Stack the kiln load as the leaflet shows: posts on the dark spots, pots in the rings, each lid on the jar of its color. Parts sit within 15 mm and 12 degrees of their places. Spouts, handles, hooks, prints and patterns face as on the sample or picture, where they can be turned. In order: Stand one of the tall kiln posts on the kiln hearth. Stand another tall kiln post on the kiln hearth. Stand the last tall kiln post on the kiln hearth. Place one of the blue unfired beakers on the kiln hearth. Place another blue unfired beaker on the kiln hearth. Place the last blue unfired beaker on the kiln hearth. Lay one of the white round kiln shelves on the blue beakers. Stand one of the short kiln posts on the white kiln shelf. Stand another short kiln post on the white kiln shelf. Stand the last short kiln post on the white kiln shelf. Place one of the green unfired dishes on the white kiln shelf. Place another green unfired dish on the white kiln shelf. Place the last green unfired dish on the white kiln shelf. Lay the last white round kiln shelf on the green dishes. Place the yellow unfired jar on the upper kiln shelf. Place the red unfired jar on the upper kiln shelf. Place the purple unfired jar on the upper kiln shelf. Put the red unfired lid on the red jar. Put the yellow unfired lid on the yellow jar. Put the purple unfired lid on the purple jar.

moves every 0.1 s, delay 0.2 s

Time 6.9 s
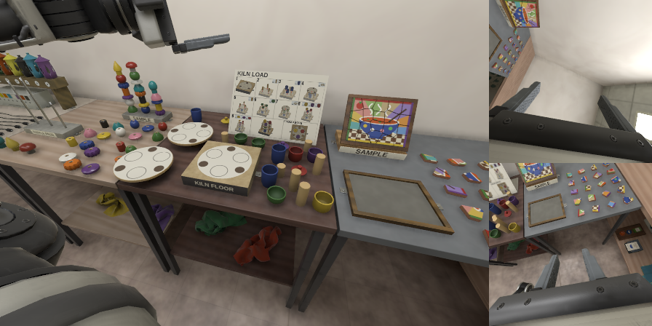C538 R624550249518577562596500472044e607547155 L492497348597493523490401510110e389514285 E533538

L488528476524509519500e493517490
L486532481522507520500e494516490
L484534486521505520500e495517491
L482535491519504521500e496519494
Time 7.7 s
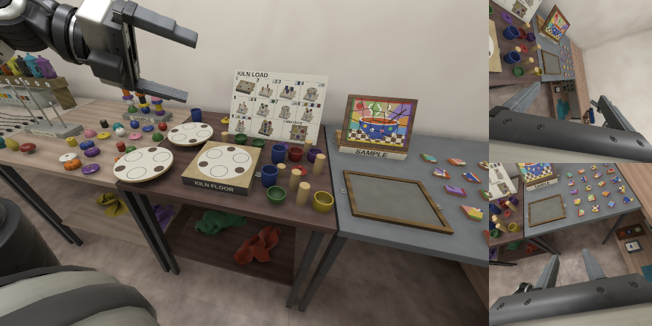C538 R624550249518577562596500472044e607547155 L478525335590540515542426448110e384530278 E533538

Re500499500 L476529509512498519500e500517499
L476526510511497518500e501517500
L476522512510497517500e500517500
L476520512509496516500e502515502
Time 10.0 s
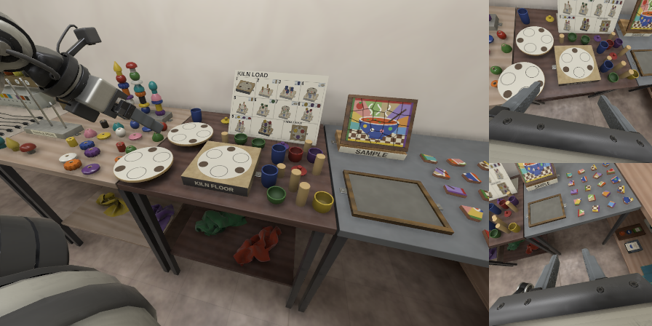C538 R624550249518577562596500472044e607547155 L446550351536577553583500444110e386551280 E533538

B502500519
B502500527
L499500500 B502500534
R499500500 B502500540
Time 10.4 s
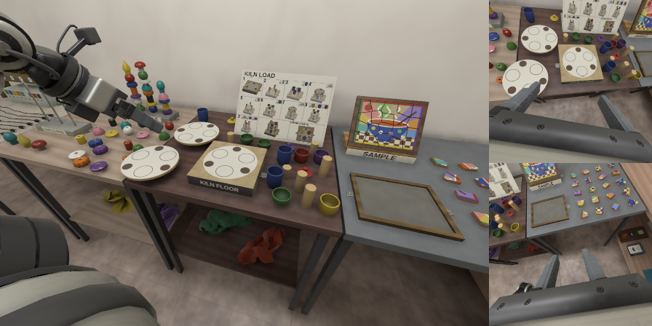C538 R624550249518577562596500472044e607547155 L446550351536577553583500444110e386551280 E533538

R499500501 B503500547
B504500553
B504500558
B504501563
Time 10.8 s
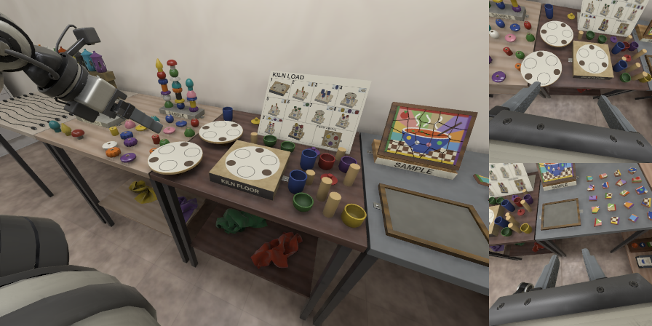C538 R624550249518577562596500472044e607547155 L446550351536577553583500444110e386551280 E533538

R500500500 L499500499 B505501568
B505500572
B505500576
B506500578
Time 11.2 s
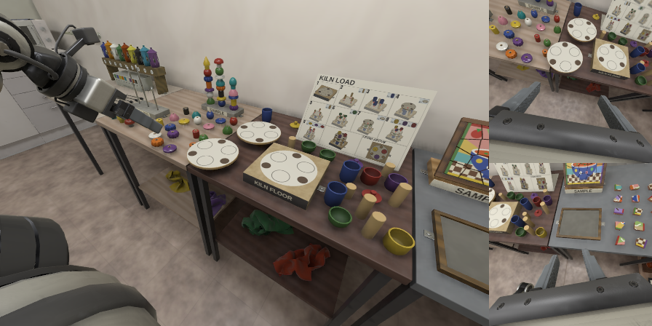C538 R624550249518577562596500472044e607547155 L445550351536577553583500444110e386552279 E533538

B506500580
R500500501 B506501582
B505501583
B505500582
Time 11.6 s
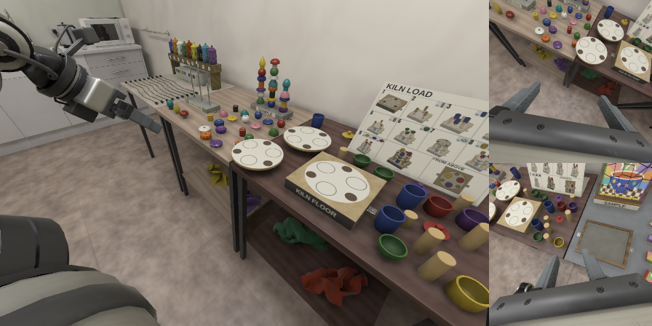C538 R624550250518577562596500472044e607547155 L445550351536577554583500444110e386552280 E533538

B506500581
B506500580
B505501579
B505501576
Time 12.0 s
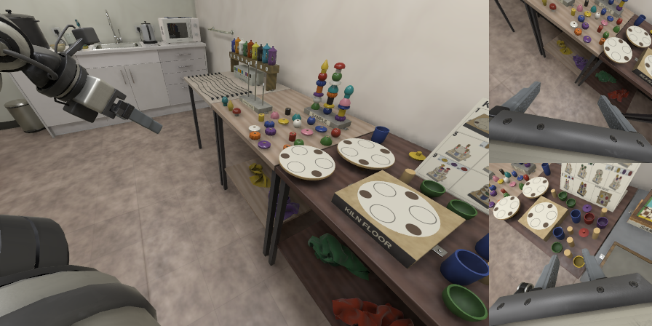C538 R624550250518577562596500472044e607547155 L445550351536577553583500444110e386552279 E533538

B505500572
B505500568
B505500564
B504500559
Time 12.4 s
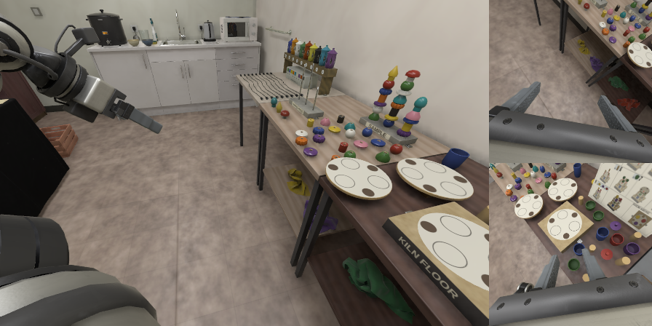C538 R624550250518577562596500472044e605547152 L445550351536576554583500444110e388552282 E533538

R500500499 B503500553
L501500500 B503501547
B503500540
B503500534
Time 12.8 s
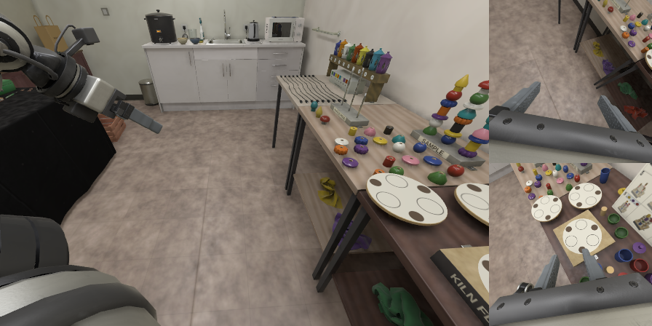C538 R624550249518577562596500472044e607547155 L446550351536576554583500444110e386552280 E533538

B502500527
R500500499 B501500519
L500500501 B501500512
R501500499 L501499500
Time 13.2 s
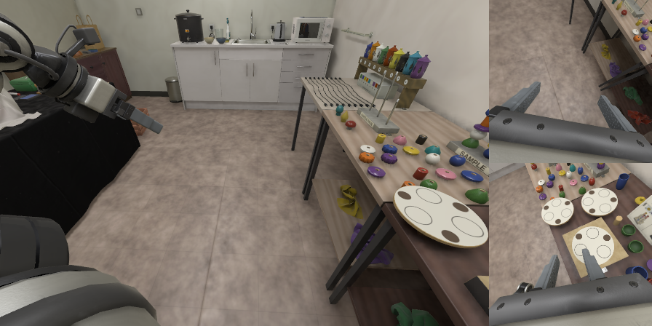C538 R624550249518577562596500472044e607547155 L446550351536577553583500444110e386551280 E533538

B507500501
L501500500 B519500499
B533500500
R501501502 B544500500
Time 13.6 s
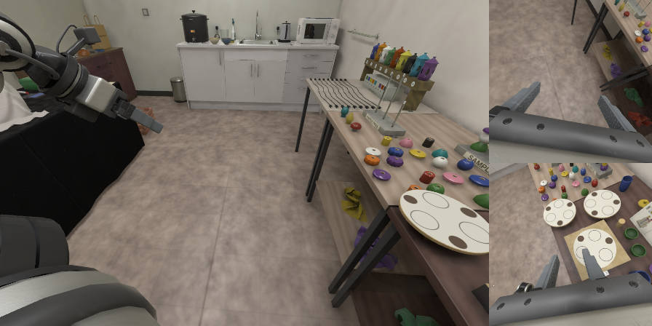C538 R624550249518576562596500472044e607547156 L446550351536576554583500444110e387551281 E533538

B553500500
B559500500
B561500500
B561500500
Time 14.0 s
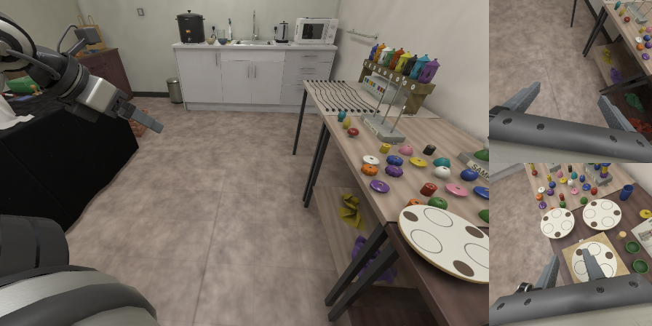C538 R624550249518577562596500472044e607547155 L446550351536576554583500444110e386551280 E533538

B557500500
B550500500
B540500500
B529500500
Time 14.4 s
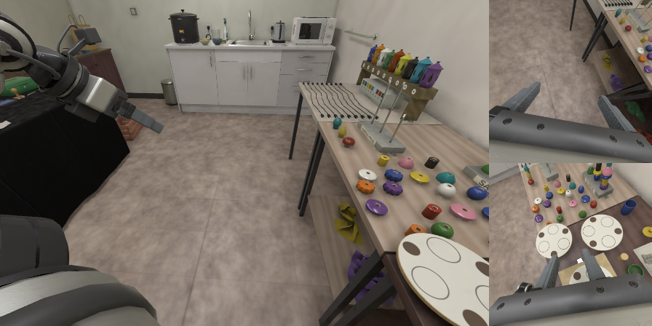C538 R624550249518577562596500472044e607547155 L446550351536577553583500444110e386551280 E533538

B516500500
B505500498
B499500494
B499500489
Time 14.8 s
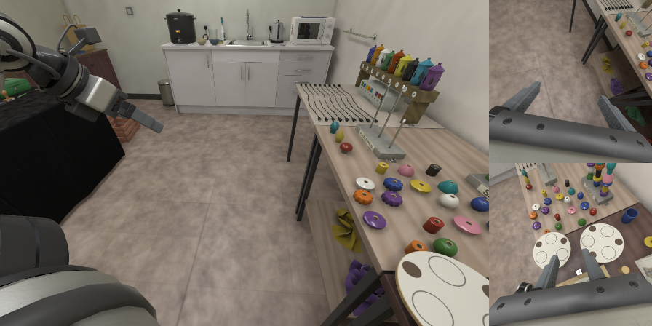C538 R624550249518577562596500472044e607547155 L446550351536577553583500444110e386551280 E533538

B501500482
B503500476
B503500469
R500500499 B503500463
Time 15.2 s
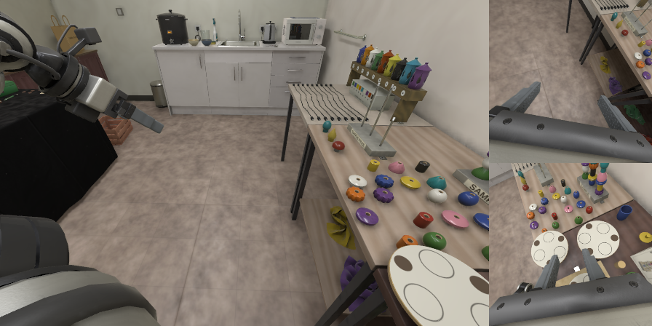C538 R624550249518577562596500472044e607547155 L446550351536577553583500444110e386551280 E533538

L501500500 B503500458
B504500453
B504500447
R501500500500501500500 B504500442
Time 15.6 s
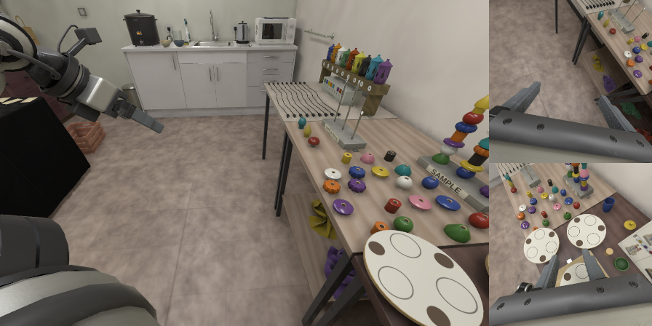C538 R624550249518577562596500472044e607547155 L446550351536577553583500444110e386551280 E533538

B504499438
L500500500 B505499434
B505500430
B505500426
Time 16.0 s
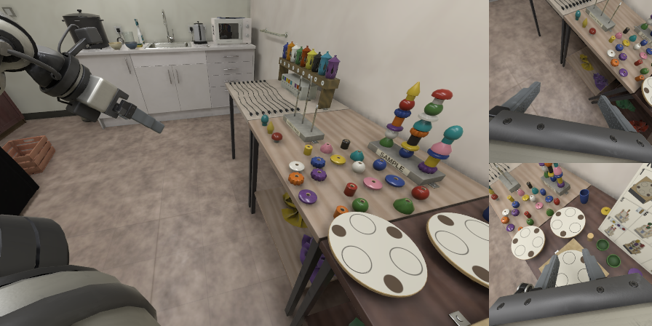C538 R624550249519576562596500471044e607547155 L446550351536577553583500444110e386551280 E533538

R499500499 L500500500 B505500423
B506500421
B506499419
B506499418
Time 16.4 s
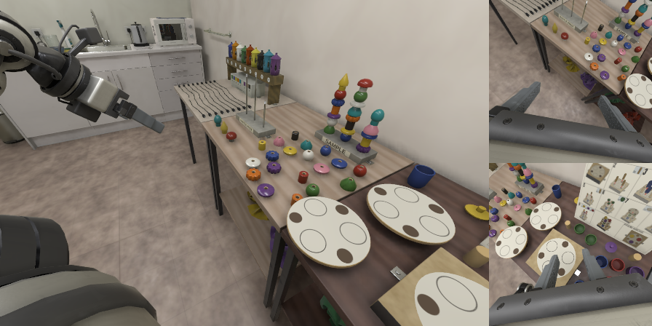C538 R624550248519576562596500471044e606548155 L446550351536577553583500444110e386551280 E533538

B505499417
B505500416
R500500500 B506500416
B506500417
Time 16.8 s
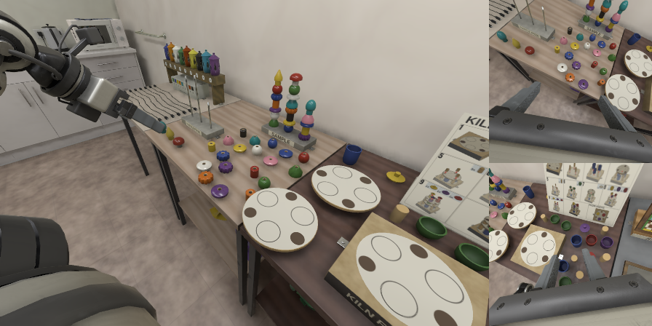C538 R624550248519577562596500471044e606548155 L447550351536577553583500444110e386551280 E533538

B506499418
B506499419
B506500421
B505500424
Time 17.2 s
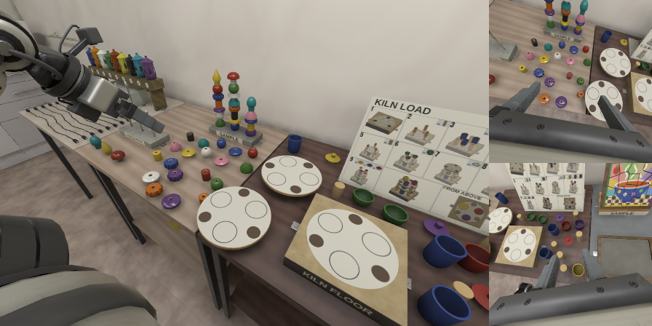C538 R624550248519576562596500471044e606548155 L446550351536577553583500444110e386551280 E533538

B505500427
R500500500 B505499430
B505499434
B504500438
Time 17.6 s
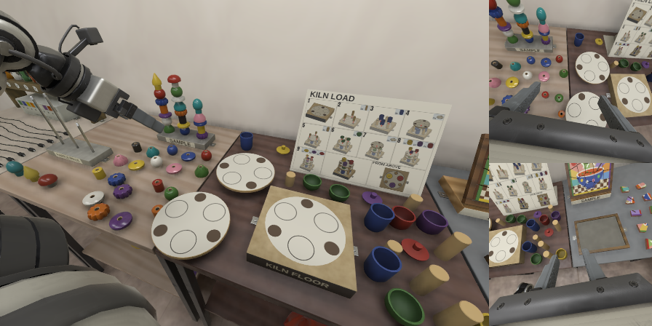C538 R624550248519577562596500471044e606548155 L447550351536577553583500444110e386551280 E533538

B504500442
L499500500 B503500447
B503500453
R500500501 B503500458
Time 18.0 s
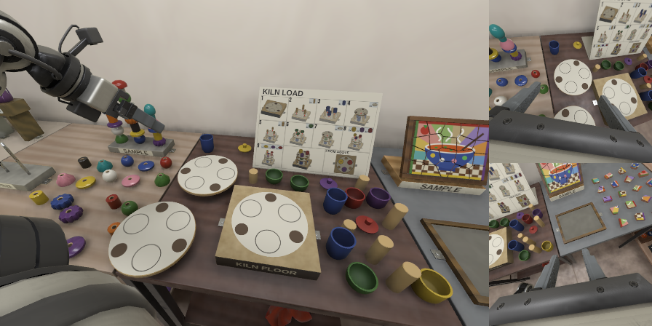C538 R624550248519577562596500471044e606548155 L446550351536577553583500444110e386551280 E533538

L499500500 B503500464
B502500470
B502500476
B501500482
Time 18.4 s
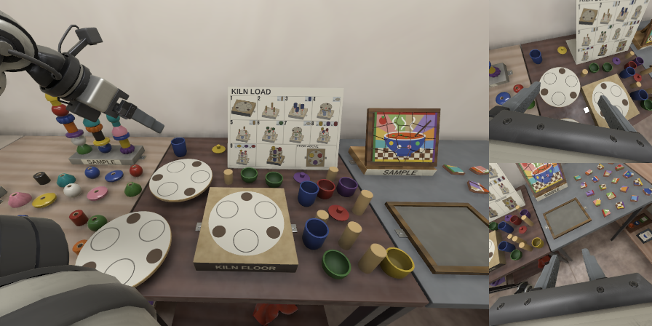C538 R624550249519577562596500471044e607547155 L446550351536577553583500444110e386551280 E533538

R500500501500499500500 L499500500 B501500488
hold
hold
hold
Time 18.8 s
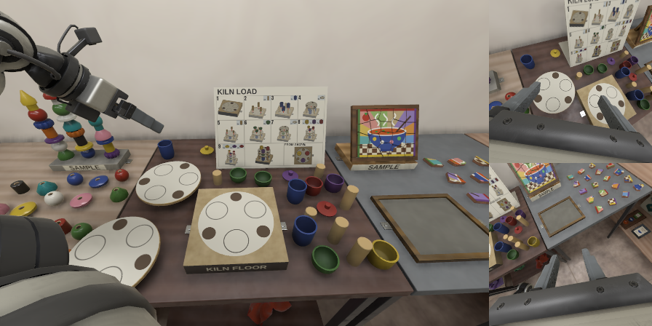C538 R624550249518576562596500472044e607547155 L446550351536577553583500444110e386551280 E533538

hold
hold
E499503
E496512
E494519
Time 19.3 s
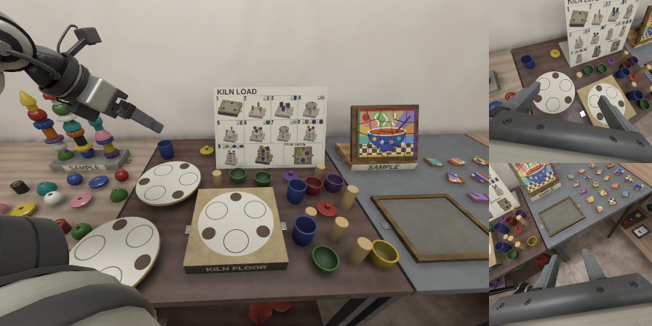C538 R624550249518577562596500472044e607547155 L446550351536577554583500445110e386551280 E533538

E494518
hold
hold
hold
